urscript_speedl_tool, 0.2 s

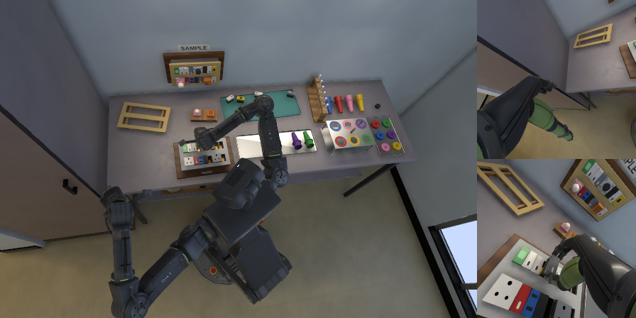R -62 1267 679, -2 100 -1, -19 0 98, 39, tips 15 19 124, 24 74 125, 5 74 125, -10 43 56, -22 42 50. L -318 1072 300, 0 100 0, 63 0 -77, 96, tips 15 12 123, 21 -106 124, 4 -106 125, -13 -107 122, -28 -104 102. Base. Camera 1377, 10 90 42, 99 -11 0

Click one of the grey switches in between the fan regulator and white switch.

speedl(in_tool([-0.001, 0.001, 0.008, 0.00, 0.00, 0.00]), a=5) # right
rq_move(190) # right
set_thumb([0.000, 0.000, 0.000]) # right
set_index([0.000, 0.000, 0.000]) # right
set_middle([0.000, 0.000, 0.000]) # right
set_ring([0.000, 0.000, 0.000]) # right
set_little([0.000, 0.000, 0.000]) # right
speedl(in_tool([0.000, 0.000, 0.000, 0.00, 0.00, 0.00]), a=5) # left
rq_move(0) # left
set_thumb([0.000, 0.000, 0.000]) # left
set_index([0.000, 0.000, 0.000]) # left
set_middle([0.000, 0.000, 0.000]) # left
set_ring([0.000, 0.000, 0.000]) # left
set_little([0.000, 0.000, 0.000]) # left
set_base([0.000, 0.000, 0.00])
